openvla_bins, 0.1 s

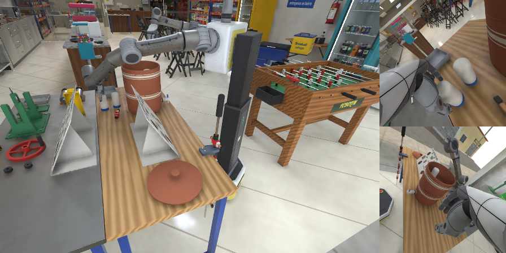R -287 -657 1529, -4 84 54, -30 51 -81, 36, tips 14 25 134, 25 77 136, 6 77 136, -11 43 71. L -617 -209 1347, -3 84 55, 22 54 -81, 45, tips 12 -9 134, 16 -93 135, 7 -47 80, -11 -43 71. Base. Camera 1481, 4 -84 -54

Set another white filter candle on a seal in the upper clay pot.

128 128 128 128 128 128 89 128 128 128 128 128 128 128 128 128 128 128 128 128 129 129 128 128 128 111 128 128 128 128 128 128 128 128 128 128 128 128 128 128 128
